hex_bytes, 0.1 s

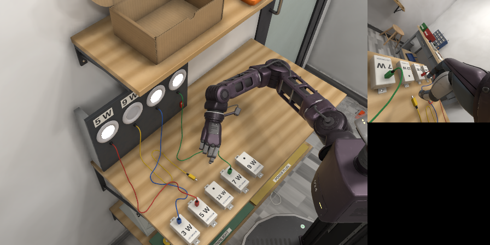R 95 1018 614, -17 94 -31, -4 -32 -95, 22, tips 12 16 104, 13 63 105, 5 36 62, -8 33 55, -18 33 50. Base. Camera 1132, 1 81 59, 100 -1 0

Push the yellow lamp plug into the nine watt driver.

74B8148458658F795ABB0800800800800800800800800800800800800800800800800800800
